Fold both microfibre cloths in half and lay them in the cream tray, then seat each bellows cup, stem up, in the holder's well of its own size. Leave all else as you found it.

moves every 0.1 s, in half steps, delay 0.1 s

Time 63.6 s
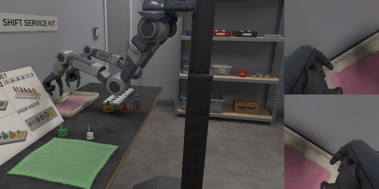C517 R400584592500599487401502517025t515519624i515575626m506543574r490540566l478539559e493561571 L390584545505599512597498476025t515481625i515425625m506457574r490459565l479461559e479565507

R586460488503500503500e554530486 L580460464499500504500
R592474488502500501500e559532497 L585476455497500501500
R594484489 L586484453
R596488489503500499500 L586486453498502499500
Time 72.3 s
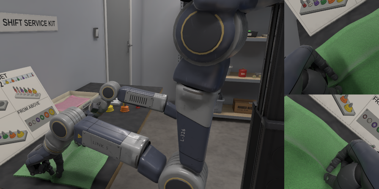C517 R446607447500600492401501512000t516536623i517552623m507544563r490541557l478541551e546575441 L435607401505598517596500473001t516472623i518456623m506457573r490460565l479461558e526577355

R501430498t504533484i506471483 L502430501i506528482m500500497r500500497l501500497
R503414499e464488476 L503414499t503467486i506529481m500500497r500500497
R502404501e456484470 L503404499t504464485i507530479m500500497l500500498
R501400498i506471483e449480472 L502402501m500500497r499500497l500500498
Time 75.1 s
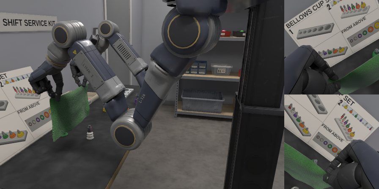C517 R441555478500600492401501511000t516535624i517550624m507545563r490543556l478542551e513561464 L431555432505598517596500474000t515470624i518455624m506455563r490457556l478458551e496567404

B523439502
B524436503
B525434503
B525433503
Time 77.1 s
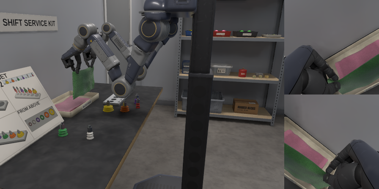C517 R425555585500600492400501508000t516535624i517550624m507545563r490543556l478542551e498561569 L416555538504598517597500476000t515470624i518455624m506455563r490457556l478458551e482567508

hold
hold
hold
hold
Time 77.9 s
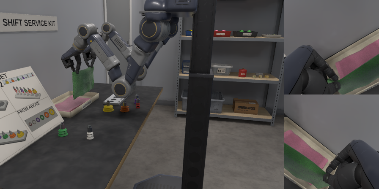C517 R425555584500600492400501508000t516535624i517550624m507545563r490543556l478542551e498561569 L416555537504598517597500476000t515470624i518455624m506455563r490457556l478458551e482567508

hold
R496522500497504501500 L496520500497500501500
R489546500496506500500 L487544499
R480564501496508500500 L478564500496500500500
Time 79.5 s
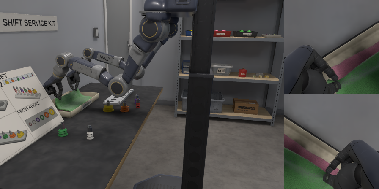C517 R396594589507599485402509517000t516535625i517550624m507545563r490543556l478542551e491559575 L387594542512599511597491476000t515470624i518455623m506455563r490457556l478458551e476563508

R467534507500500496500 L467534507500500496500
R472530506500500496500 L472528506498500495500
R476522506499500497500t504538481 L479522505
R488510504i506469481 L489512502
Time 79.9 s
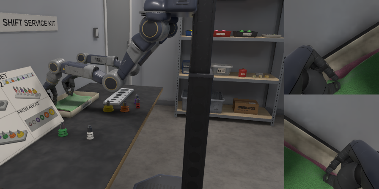C517 R389602590511598485402513516000t516535625i517550624m507545563r490543556l478542551e485554579 L379602544516598510596486476000t515470624i518455623m506455563r490457556l478458551e470558509

L497502501500500500500
hold
Ri506468481
Rt504537482i506469481 Lt504465485i507531479
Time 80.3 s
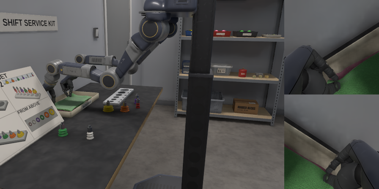C517 R388603590511598485402513516000t515536624i517550625m507545563r490543556l478542551e484553579 L378603544516598510596486476000t515470624i518455623m506455563r490457556l478458551e469558509

Rt503526489i504480489m500499502r500499502l500499501 L503498499t503474491i504518489m500500502r500501502l500501501
Rt501502498i500505499m500499506r500499503l501498505 L504496500t501495499i499490501m500501506r500501503l501502505
R504496500t500485500i498522500m500498508r500498508l501497506 L504494500t500510501i498474503m500503509r500502508l500501506
R507490498t500482500i498524500m500500505r500499505l501499506 L506492500t501513501i498472501m500501509r500501505l501502507
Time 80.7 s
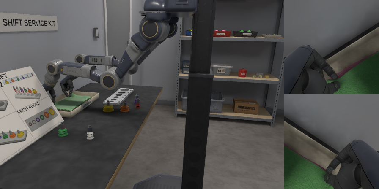C517 R388603590511598485402513516001t515534624i517557624m507543569r490541560l479539555e485554579 L379602544516598510596486476004t515469624i517444625m506457569r490459560l478460555e469558509

R512472496501500503500t500483501i498520501m500500502l500500504e503500486 L511472498501500503500t500513501i498479500m500500505
R523452496500500504500t500494500i500507500m500500502r500500502l500500503 L523452496502500507500t500505500i499492499r500500502
R548444491502500507500m500500504 L549446489502500507500i500499500m500499501l500500501
R574448485502500507500i500499500r500500502 L574450485502500507500r500500502
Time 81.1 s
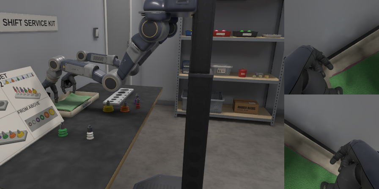C517 R393594589507599485402510517025t515519624i515575625m507543573r491541564l479539560e489557575 L384594543513599510597490476026t515481624i515424625m506457574r491459564l479461559e474562508

R591456479502500507500r500500502 L591456481502500507500i500501500r500500502
R598462477502500507500 L598460477502500507500
R603466477502500507500i500499500 L602464479502500507500
R603468477502498507500 L602466479502500507500
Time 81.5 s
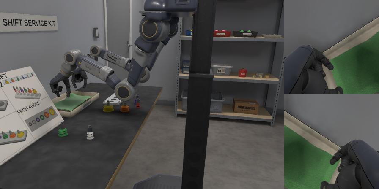C517 R413585585501599487402503517025t515519624i515575625m507543574r491541566l479539560e507568573 L404585539506599512597497477026t515481624i515425625m506456574r491460566l479461560e490571503

R600474467500494504500 L596468479500500504500
R596480455503488503500 L587470479499502502500
R585494438506478502500 L567476481497502501500
R573508425508470501500 L548482482497500501500
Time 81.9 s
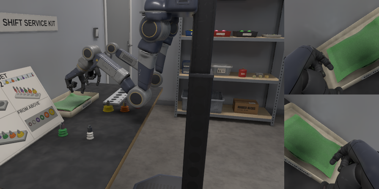C517 R434581576498599490400498508025t515519624i515574625m507543574r491541566l479539560e525575579 L422579534502599512597500476025t515481624i515425625m506456574r491460566l479461560e502576498

R568516417509466499500 L537484482
R564518415509464499500 L533484480496500499500
R563518419507466498500 L532484482
R559516424507468498500 L532486484497500501500
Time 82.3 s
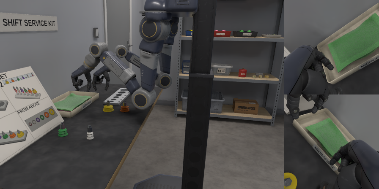C517 R448585558499600496402499482025t515519624i515574625m507543574r491541566l479539560e535577587 L429576530502599510597500477025t515481624i515425625m506456574r491460566l479461560e506576496

R547512439506474500500 L526488487497500501500
R533508457504482500500 L519490490
R519504477503490499500
hold
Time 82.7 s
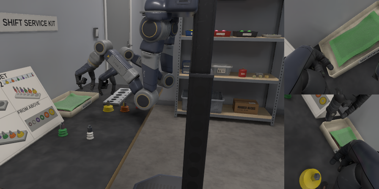C517 R455587549500600500405500468025t515519624i515574625m507543574r491541566l479539560e537577589 L433574528502600509597500477025t515481624i515425625m506456574r491460566l479461560e508577495

L502500501
hold
hold
hold
R504516500t500505500i500496500 L498504478
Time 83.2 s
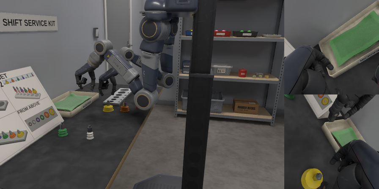C517 R455587549500600500405500468024t515519624i515574625m507543574r491541566l479539560e537577589 L433574528502600509597500476025t515481624i515425625m506456574r491460566l479461560e508577495

R507532498 L492510454
R507544498i500496500 L486516430
R505548498t500504500i500496500 L482520416
R503542497i500496500 L482522412
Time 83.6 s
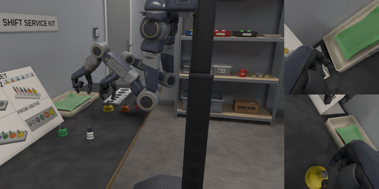C517 R456596548500600500405500468017t515524624i515569625m507543574r491541566l479539560e541577594 L430577514502600509597500477025t515481624i515425625m506456574r491460566l479461560e511577493

R503532499t500504500i500496500 L484520417
R502516501t500504500i500496500 L489516434
Rt500504500i500496500 L492512452
Rt500504500i500496500 L497504475
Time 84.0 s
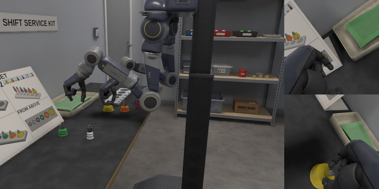C517 R456600548500600500405500468010t515529624i515565625m507543574r491541566l479539560e542577596 L427581500502600509597500477025t515481624i515425625m506456574r491460566l479461560e511577493

R502500501t499504500i500496500 L500500494
Rt499504500i500496500
Rt500501500i500498500
Rt501506498i501493498m500500498r500500498l500501499
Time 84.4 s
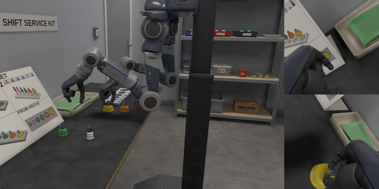C517 R456600548500600500405500468006t515532624i515562626m507543574r491541566l479539560e542577596 L427581499502600509597500477025t515481624i515425625m506456574r491460566l479461560e511577493

Rt501512496i502488496m500500497r499500497l501500497
Rt501513495i502487495m500500497l501500497
R502494501t501514496i502486496m500500497r500500497l501500497
R502472501i502487496m500500497r500500497
R502444501m500500497l501500498
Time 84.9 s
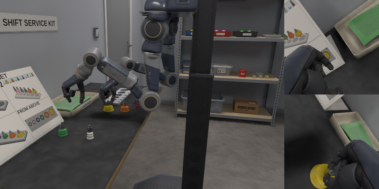C517 R456598548500600500405500468004t515533624i516560625m507544570r490540562l479539556e542577595 L427581499502600509597500477025t515481624i515425625m506456574r491460566l479461560e511577493

R500418506m500500497r500500497l500500498
R495408519500502500500
R488432553500508500500i502487495m500500497r500501497l500500498
R481466585500514500500e489498479
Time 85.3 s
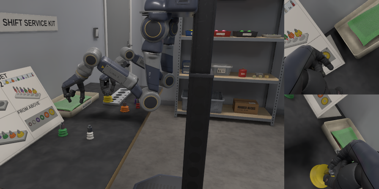C517 R455582554500600500404500471003t516534624i516560625m507544567r490541559l479539554e535577588 L427581498502600509597500477025t515481624i515425625m506456574r491460566l479461560e511577493

R476488602500516500500t501512496m500500497r500501498l500501498
R475496606500514500500
R474498608500516500500
R473500605500516500500i502488496m500501499r499501499l500501499
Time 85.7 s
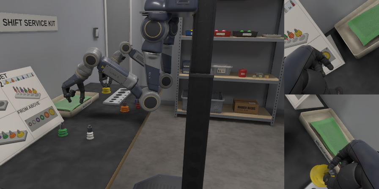C517 R449580576500600499402500482003t516534624i516560625m507544564r490541557l478540552e534577586 L427581499502600509597500477025t515481624i515425625m506456574r491460566l479461560e511577493

R473500605502516501500
R475498606502516501500
R475498606502516501500
R473500605500516500500
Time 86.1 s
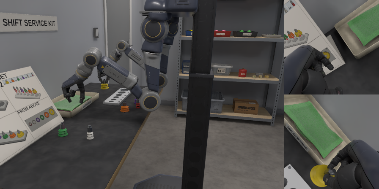C517 R443580596500600500400500493003t516534624i516560625m507545563r490542556l478541551e525575582 L427581499502600509597500477025t515481624i515425625m506456574r491460566l479461560e511577493

R474500603500516500500e434484488
R476498596502516501500e436482495
R484498577502512501500e450484502
R490498556502508501500
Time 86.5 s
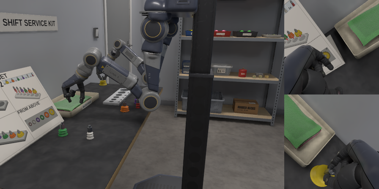C517 R437580618500600500400500504003t516534624i516560625m507545563r490542556l478541551e511572581 L427581499502600509597500477025t515481624i515425625m506456574r491460566l479461560e511577493

R496498528
hold
R501498498
hold
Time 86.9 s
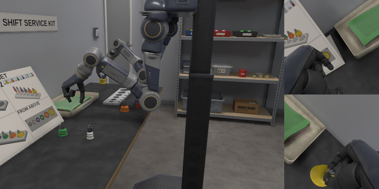C517 R436580623500600500400500506003t516535624i516560625m507545563r490542556l478541551e509571582 L427581499502600509597500477025t515481624i515425625m506456574r491460566l479461560e511577493

hold
hold
B497498500
B488491500
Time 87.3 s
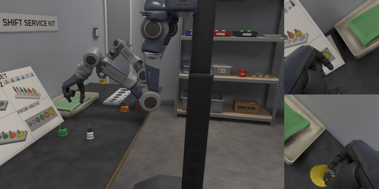C517 R436580623500600500400500506003t516535624i516560625m507545563r490542556l478541551e510571582 L427581499502600509597500477025t515481624i515425625m506456574r491460566l479461560e512577493

B476481499
R511496504499502502500 B466472499
B459467499
B457465499
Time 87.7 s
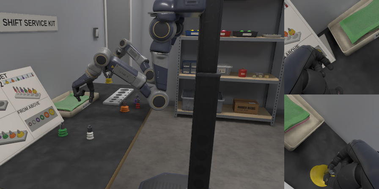C517 R452580631500600500400500507003t516535624i516560625m507545563r490542556l478541551e525571590 L443581507502600509597500476025t515481624i515425625m506456574r491460566l479461560e527577501

B460468499
B468474499
B479483499
B491492500
